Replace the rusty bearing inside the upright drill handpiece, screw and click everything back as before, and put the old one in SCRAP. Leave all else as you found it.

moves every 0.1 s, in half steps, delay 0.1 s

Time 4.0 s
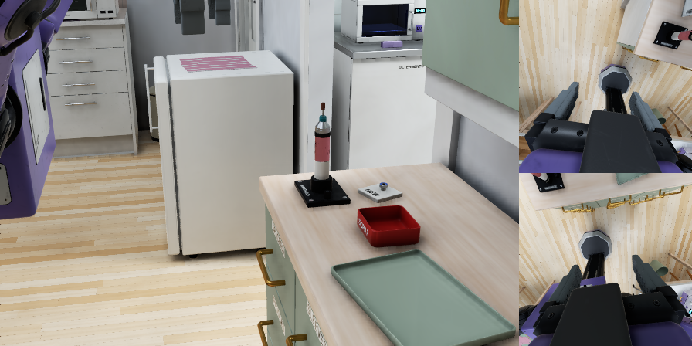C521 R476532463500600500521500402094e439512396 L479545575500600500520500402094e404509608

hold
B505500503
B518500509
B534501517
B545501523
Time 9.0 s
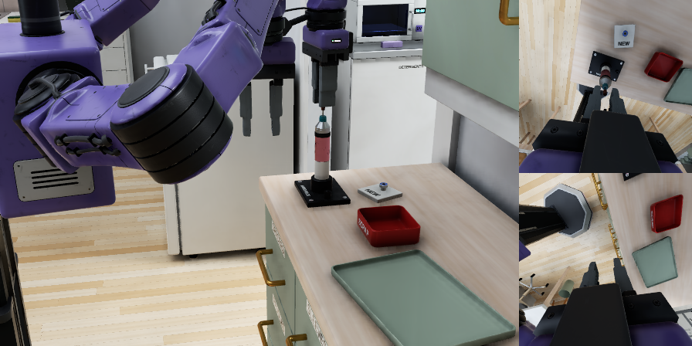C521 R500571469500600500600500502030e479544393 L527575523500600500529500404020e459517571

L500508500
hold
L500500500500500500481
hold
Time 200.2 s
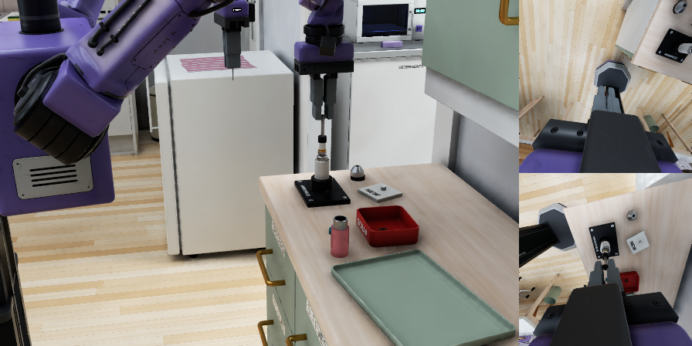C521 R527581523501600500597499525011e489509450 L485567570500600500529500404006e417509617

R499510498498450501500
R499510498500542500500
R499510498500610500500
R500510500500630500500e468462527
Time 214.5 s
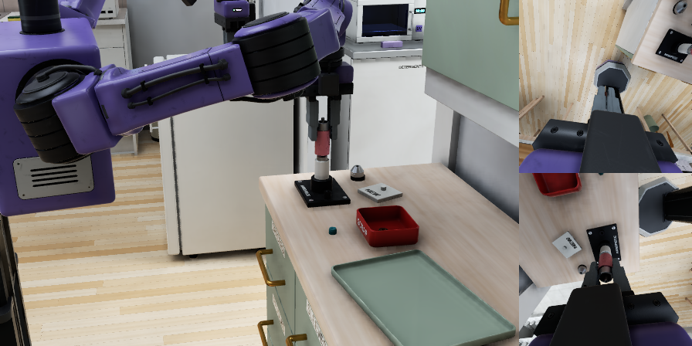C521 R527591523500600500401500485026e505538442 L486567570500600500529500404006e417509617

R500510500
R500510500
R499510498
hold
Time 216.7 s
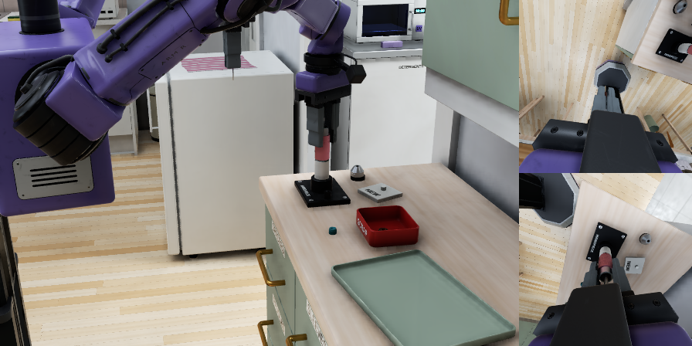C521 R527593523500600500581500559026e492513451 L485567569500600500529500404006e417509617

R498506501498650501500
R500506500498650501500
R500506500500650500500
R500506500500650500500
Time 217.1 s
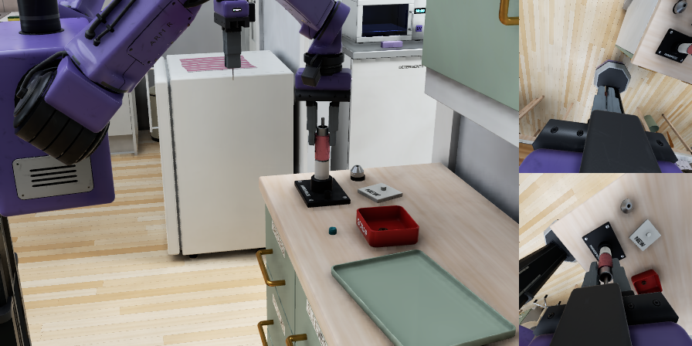C521 R527593523500600500597500474026e485506458 L485567569500600500529500404006e417509617

R500506500500650500500e455476554
R500506500498650501500
R500506500498652501500
R500506500500652500500
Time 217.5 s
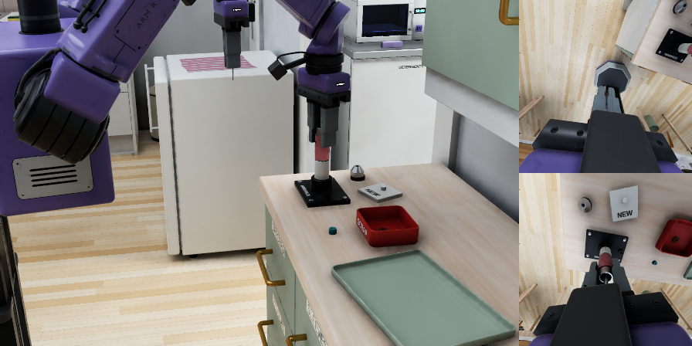C521 R527593523500600500541500409026e477501467 L485567570500600500529500404006e417508617

R500506500499642498500
R500504500499600498500
R500504500500554500500
hold
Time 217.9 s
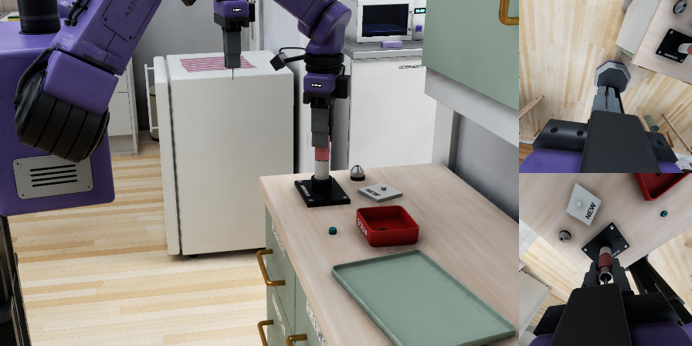C521 R527593523500600500462500408026e469500476 L485567570500600500529500404006e417508617

hold
hold
R500500500
hold
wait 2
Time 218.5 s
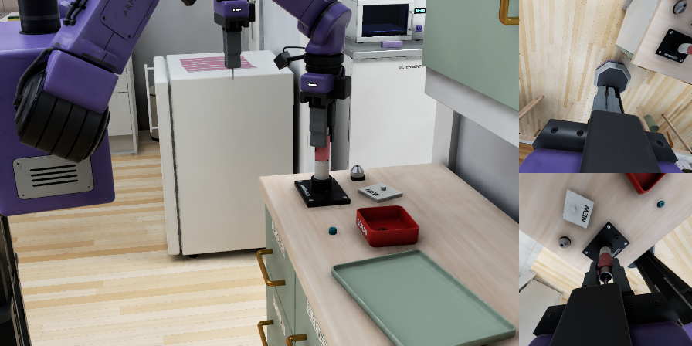C521 R527593523500600500454500411026e469500477 L485567570500600500529500404006e417509617

R500502500500452500510
R500504500500404500508
R500504500500370500500
R500502497500360500500
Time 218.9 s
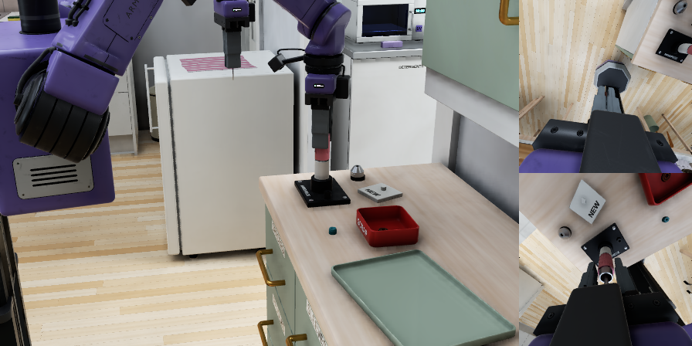C521 R527594523500600500486500401034e471500474 L485567570500600500529500404006e417509617

R499500498500358500500
R500498500500358500500
R500500500500358500500e549524445
R500500500500358500500
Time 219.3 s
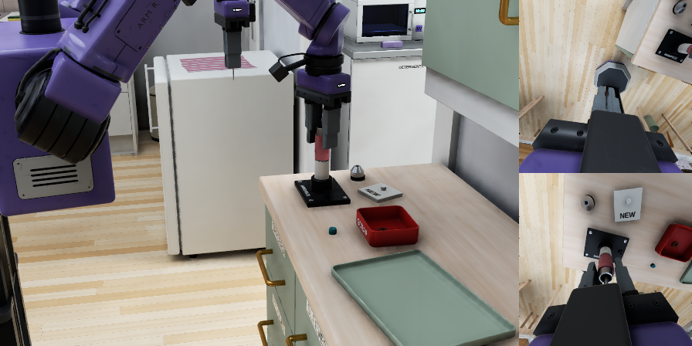C521 R527594523500600500565500424034e478502466 L486567570500600500529500404006e417509617

R502500499500356500500
R502498499500356500500
R500498500500358500500e543540455
R500500500500358500500
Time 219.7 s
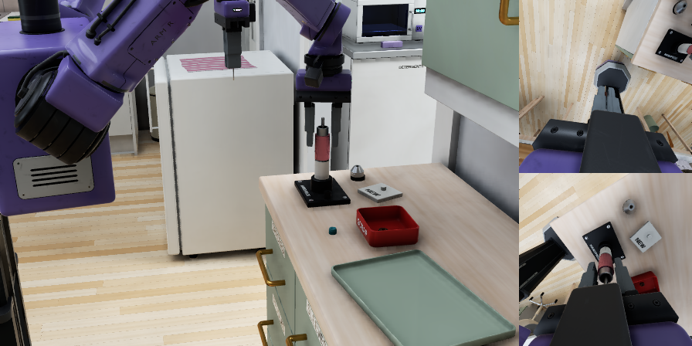C521 R527594523500600500600500500034e486507457 L486567570500600500529500404006e417508618

R500500500500358500500
R500500500500358500500
R500500500500358500500e534546469
R500500500500358500500
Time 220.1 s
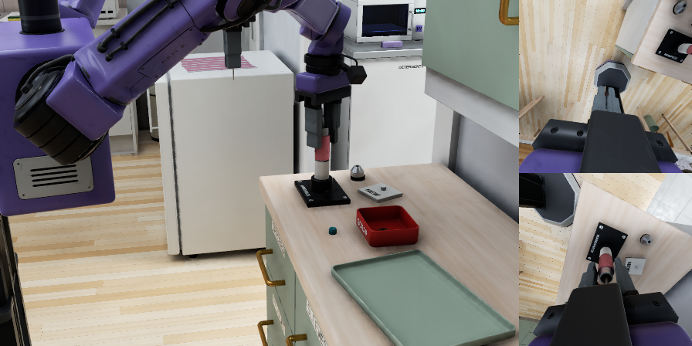C521 R527594523500600500566501575034e493514450 L486567570500600500529500404006e417509617

R500500500500358500500
R500498500500358500500e528550477
R500498500500358500500
R500500500500358500500
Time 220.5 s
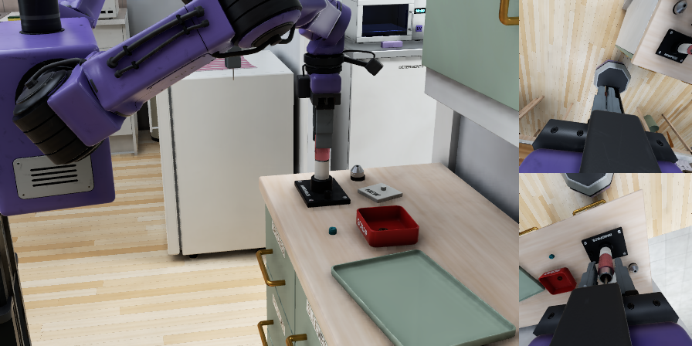C521 R527594523500600499486501599034e498522446 L486567570500600500529500404006e417508618

R500500500500356500500e522552483
R500500500501360502500
R500500500500380500500
R502500499500408500466
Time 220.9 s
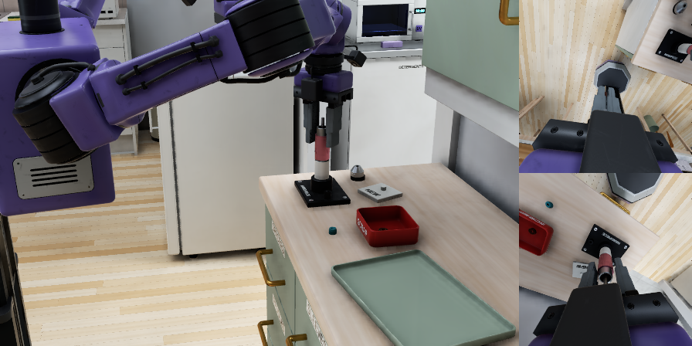C521 R527593523500600500417500555034e502531443 L486567570500600500529500404006e417508617

R499500498500444500500
hold
hold
R500500500500508500500
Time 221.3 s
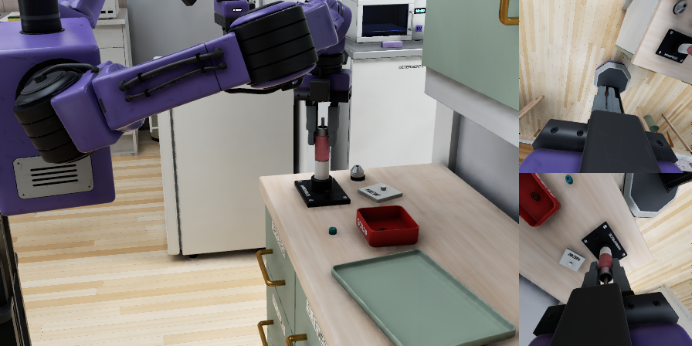C521 R527593523500600500403500525026e504535442 L486567570500600500529500404006e417508617

R500500500500550500500
R500500500500598500500e489472506
R500500500500632500500
R500500500500646500500
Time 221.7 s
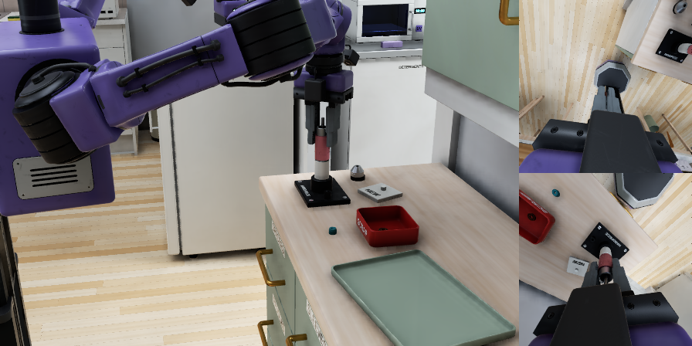C521 R527594523500600500418500557026e503532443 L485567570500600500529500404006e417508617

R500500500500648500500e478450514
R500500500500650500500
R500500500500650500500
R500500500500650500500e471450522
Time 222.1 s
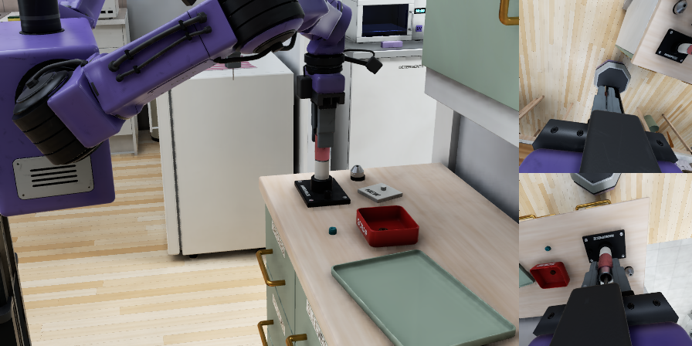C521 R527594523500600500492500600026e499524445 L486567570500600500529500404006e417509617

R500500500500650500500
R500500500499650498500
R500500500499650498500e464452532
R500500500499648498500
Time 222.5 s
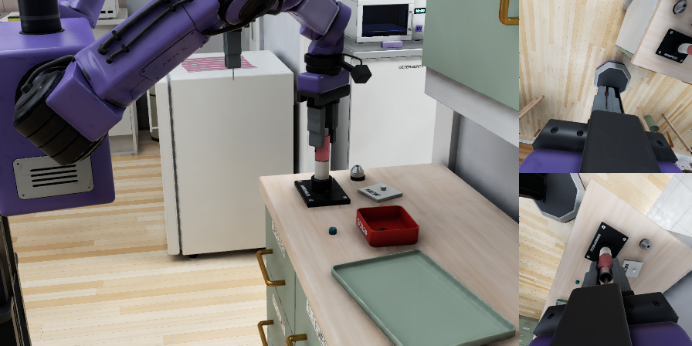C521 R527594523500600500573500568026e494515449 L486567570500600500529500404006e417509617

R500500500500648500500
R500500500500650500500
R500500500500650500500e455462547
R499500498498650501500
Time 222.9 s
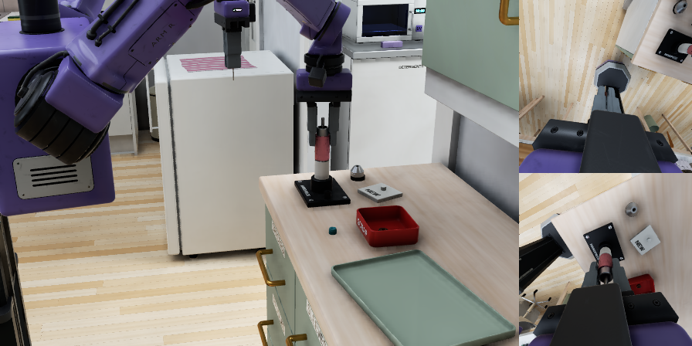C521 R527594523500600500599500485026e487507456 L486567570500600500529500404006e417508617

R499500498498648501500
R499500498498650501500
R500500500499650498500e454482555
R500500500499650498500
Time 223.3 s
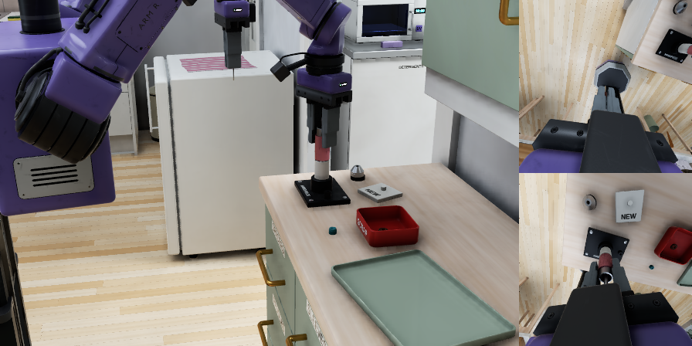C521 R527594523500600500550500413026e479502465 L486567570500600500529500404006e417508617

R500500500499648498500
R500500500499640498500e462494549
R500500500499598498500
R500500500500552500500
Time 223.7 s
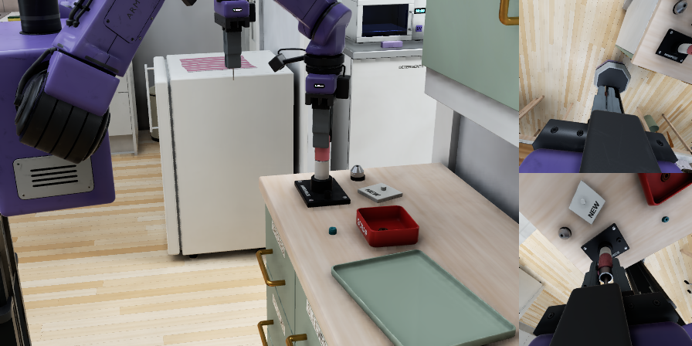C521 R527594523500600500467500406026e471500474 L486567570500600500529500404006e417509617

hold
hold
hold
R499500498500452500510
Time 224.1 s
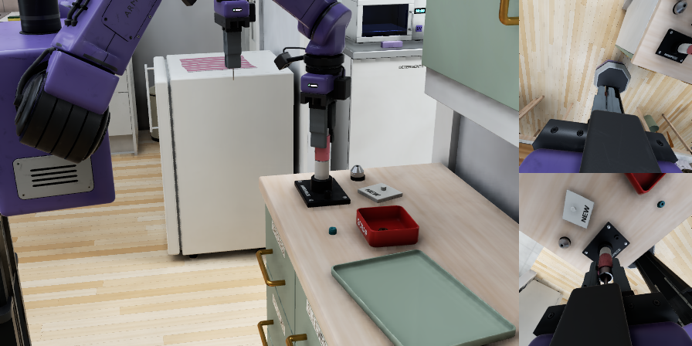C521 R527594523500600500454500411026e469500476 L486567570500600500529500404006e417509617

R499500498500404500508
R500500500500370500500
R500500500500360500500
R500500500500358500500e549518445
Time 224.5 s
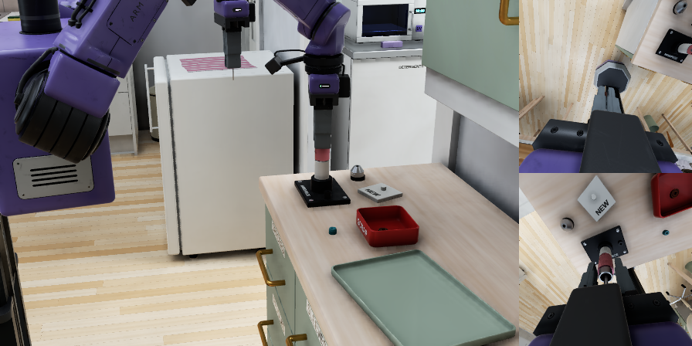C521 R527594523500600500506500400034e473500471 L485567570500600500529500404006e417509617

R500500500500358500500
R500500500500358500500
R502500499500358500500
R502500499500356500500
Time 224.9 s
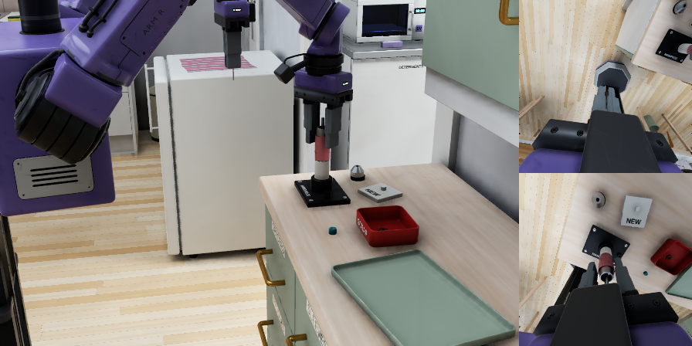C521 R527594523500600500580500439034e481503462 L486567570500600500529500404006e417509617

R500498500500356500500e545538453
R500498500500358500500
R500500500500358500500
R500500500500358500500e538546464
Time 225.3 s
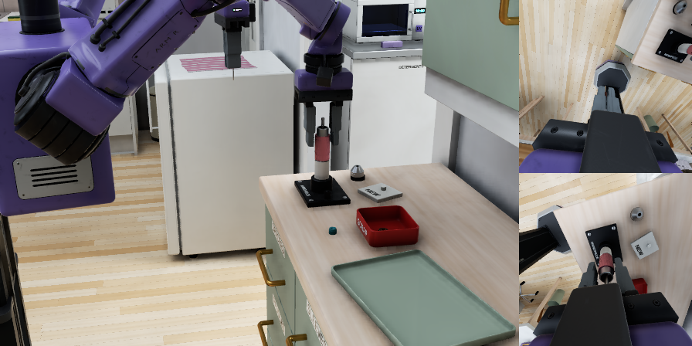C521 R527594523500600500598500521034e489509454 L486567570500600500529500404006e417509617

R500500500500358500500
R500500500500358500500
R502500499500358500500e531548472
R500500500500358500500
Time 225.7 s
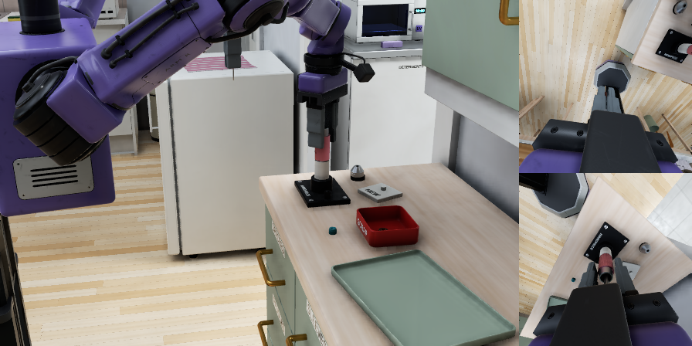C521 R527594523500600500548501588034e495517448 L486567570500600500529500404006e417509617

R500500500500358500500
R500500500500358500500e526552481
R500500500500358500500
R500500500500356500500
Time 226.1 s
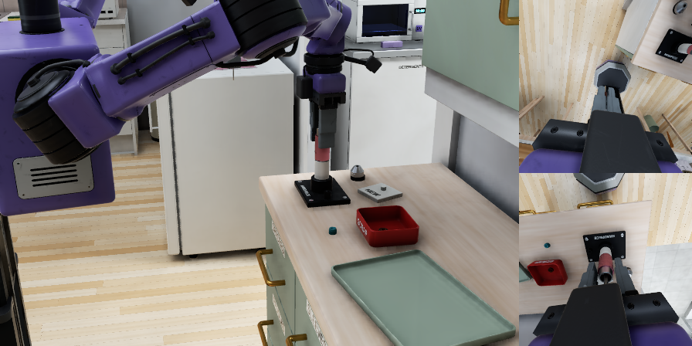C521 R527594523500600499466501594034e500525445 L486567570500600500529500404006e417508618

R500500500500360500500
R499500498500380500500e514542489
R499500498500408500466
R500500500500446500500
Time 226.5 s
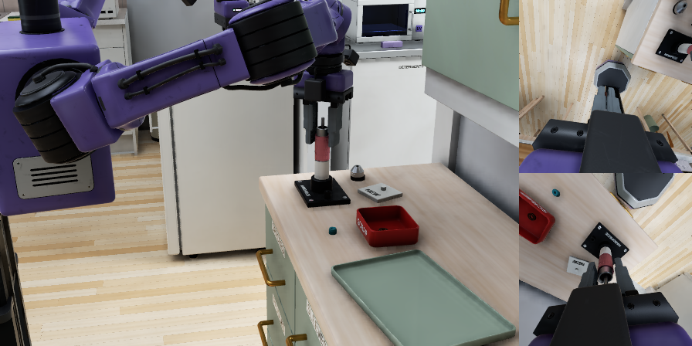C521 R527593523500600500409500542034e503533443 L486567570500600500529500404006e417508618

R500500500500474500500
hold
R500500500500506500500
R500500500500550500500
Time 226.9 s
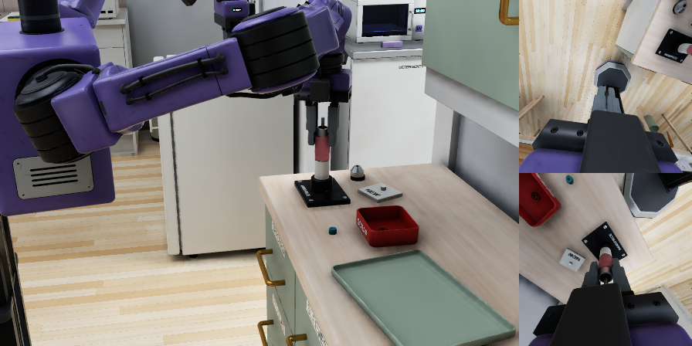C521 R527593523500600500403500525026e504536442 L485567570500600500529500404006e417508617

R500500500500598500500e489468506
R500500500500632500500
R500500500500646500500
R500500500500650500500e480452513
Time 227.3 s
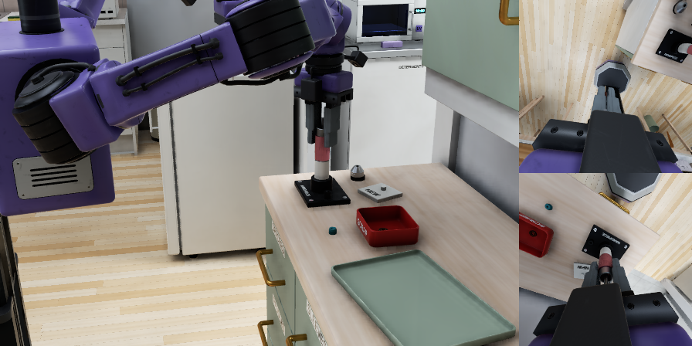C521 R527594523500600500432500573026e503532443 L485567570500600500529500404006e417508617

R500500500500650500500
R500500500500650500500
R500500500500650500500e473450520
R500500500500650500500
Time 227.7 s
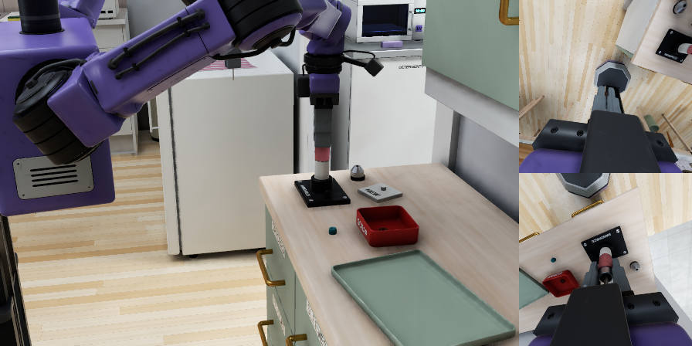C521 R527594523500600500515500599026e499523445 L485567570500600500529500404006e417509617

R500500500499650498500
R500500500499648498500e466452531
R500500500499648498500
R499500498500650500500
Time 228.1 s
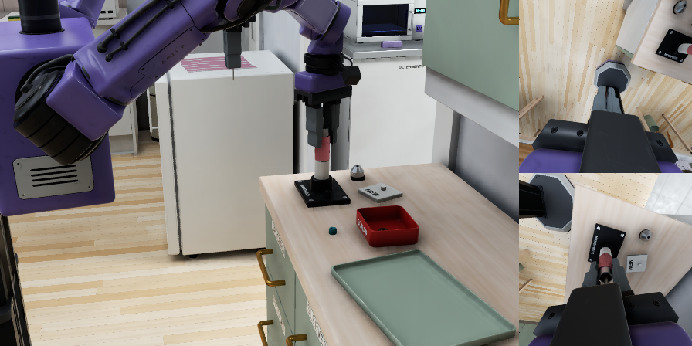C521 R527594523500600500587500550026e493514450 L486567570500600500529500404006e417508617

R499500498500650500500
R499500498500650500500e457460545
R499500498498648501500
R499500498498648501500
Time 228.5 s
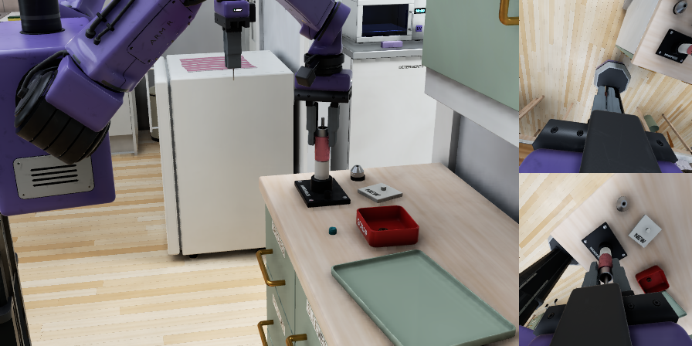C521 R527594523500600500593500463026e486506457 L486567570500600500529500404006e417508617

R499500498498650501500
R499500498500650500500e454478555
R499500498499650498500
R497502500499648498500
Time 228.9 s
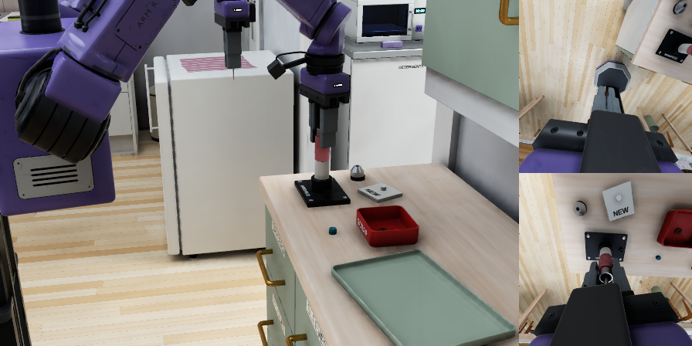C521 R527594523500600500529500404026e478501466 L486567570500600500529500404006e417508617

R497500500500640500500
R497500500500600500500
hold
hold
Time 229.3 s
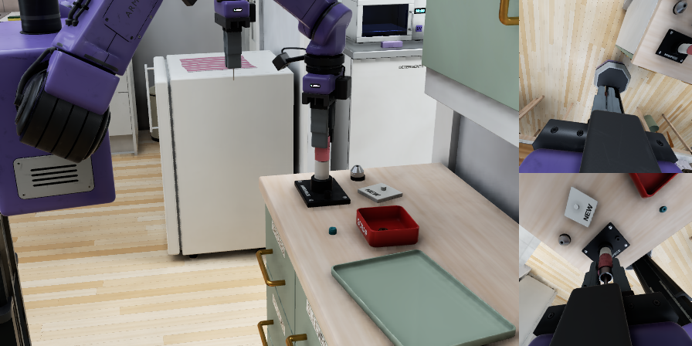C521 R527594523500600500457500410026e470500475 L486567570500600500529500404006e417508617

hold
hold
R497500500498452501510
R497500500498404501508
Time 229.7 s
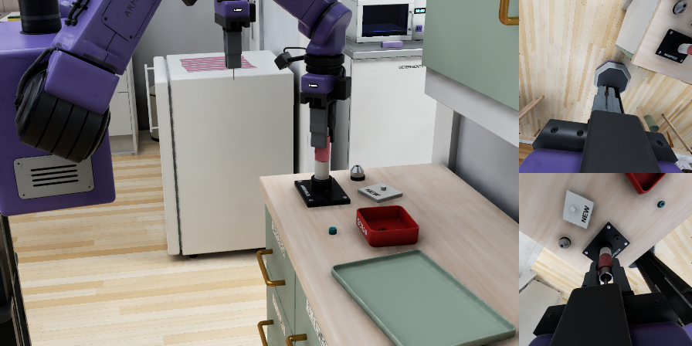C521 R527594523500600500454500411026e469500476 L486567570500600500529500404006e417508617

R500500500500368500500e545508446
R502500499500358500500
R502500499500356500500
R500500500500358500500
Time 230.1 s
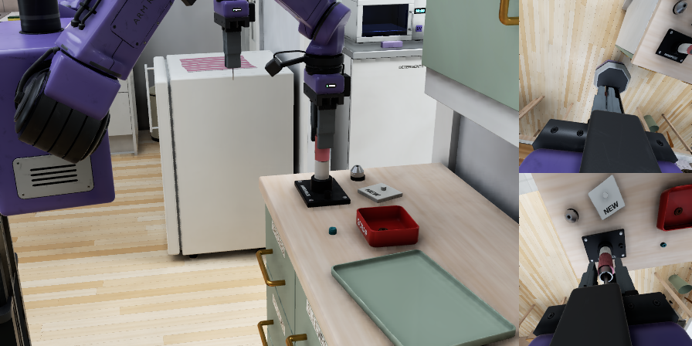C521 R527594523500600500528500404034e476501469 L485567570500600500529500404006e417508618

R501500502500358500500e547526447
R500500500500358500500
R502500499500358500500
R500500500500358500500
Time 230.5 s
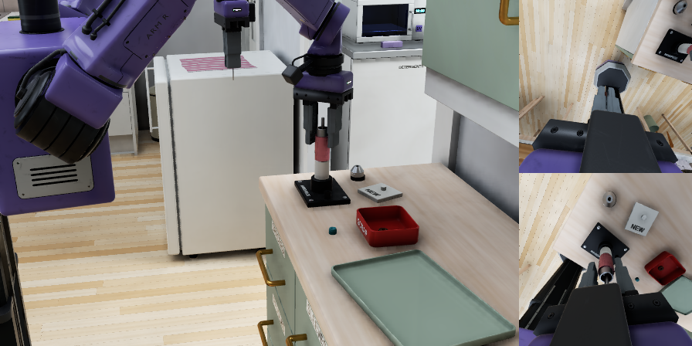C521 R527594523500600500591500458034e484505460 L485567570500600500529500404006e417508618

R500500500500358500500e542542456
R500500500500356500500
R500500500500358500500
R500500500500358500500
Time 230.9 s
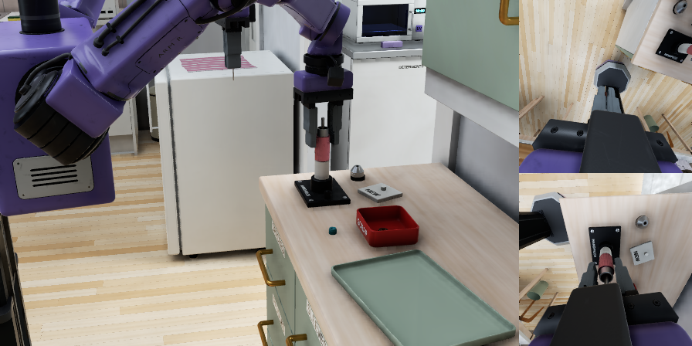C521 R527594523500600500591500541034e491511452 L486567570500600500529500404006e417509618

R500500500500358500500e534550469
R500500500500358500500
R502500499500358500500
R502500499500358500500
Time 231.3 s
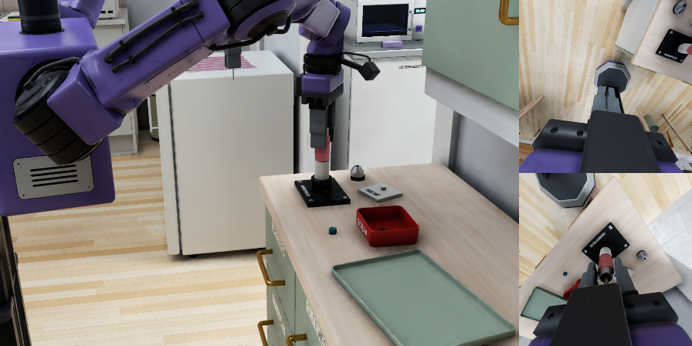C521 R527594523500600500529500596034e497520447 L486567570500600500529500404006e417509617

R500500500500356500500e525552484
R500500500500356500500
R500500500500358500500
R500500500500362500500e519548488
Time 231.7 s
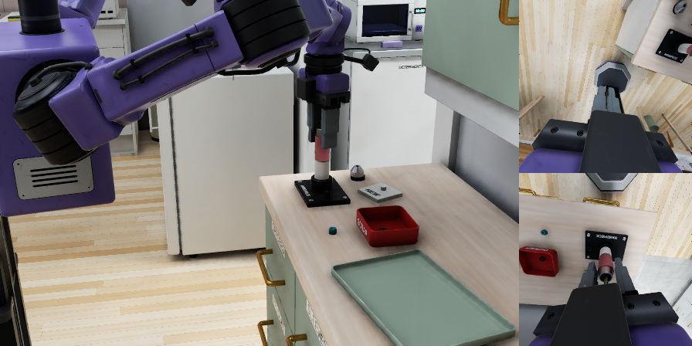C521 R527594523500600500446500584034e501528444 L486567570500600500529500404006e417509617

R500500500498382501500
R500500500500408500466
R500500500500444500500
hold
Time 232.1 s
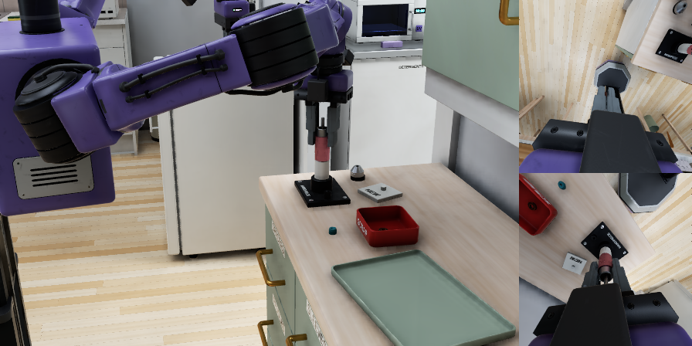C521 R527594523500600500405500532026e504535442 L486567570500600500529500404006e417508617

R500500500500492500500
R500500500500506500500
R500500500500546500500
R500500500500592500500e491474504
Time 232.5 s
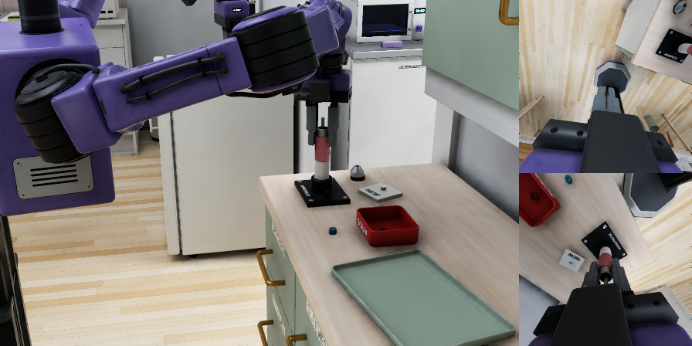C521 R527594523500600500404500528026e504536442 L485567570500600500529500404006e417508618

R500502500500626500500
R500502500500638500500
R500502500500640500500e481454512
R500502500500642500500
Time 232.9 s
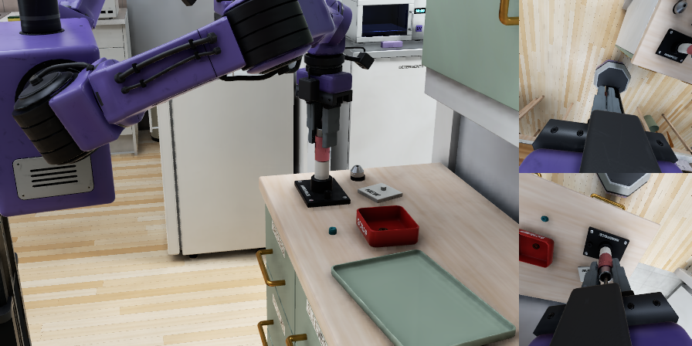C521 R527594523500600500446500584026e502530443 L485567570500600500529500404006e417509617

R500502500500642500500
R500502500500642500500e476454518
R500502500500640500500
R500502500500640500500
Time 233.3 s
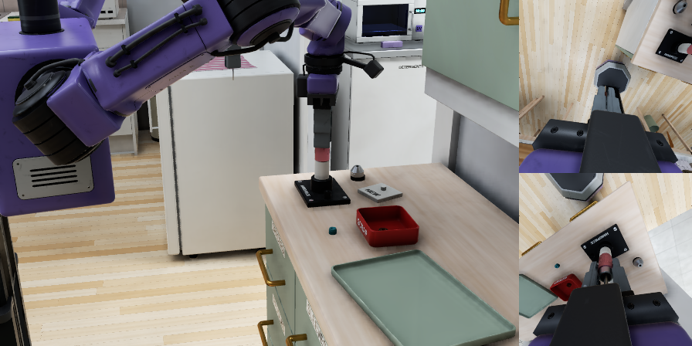C521 R527594523500600500528500596026e498522446 L485567570500600500529500404006e417509617

R500502500500642500500e469454528
R500502500500642500500
R500502500500642500500
R500502500498640501500e463458538
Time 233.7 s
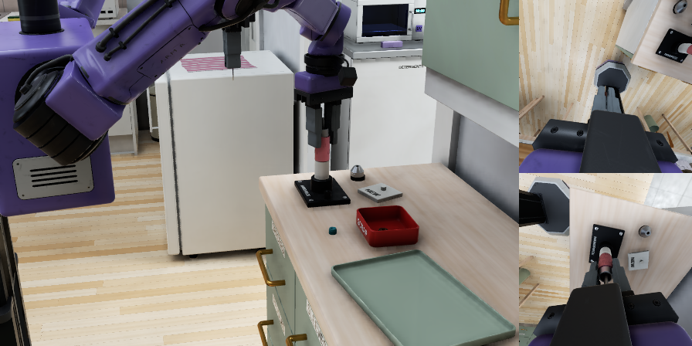C521 R527594523500600500591500543026e493514450 L485567570500600500529500404006e417509617

R500502500498640501500
R500502500498640501500
R500502500498642501500e458468547
R500502500498642501500
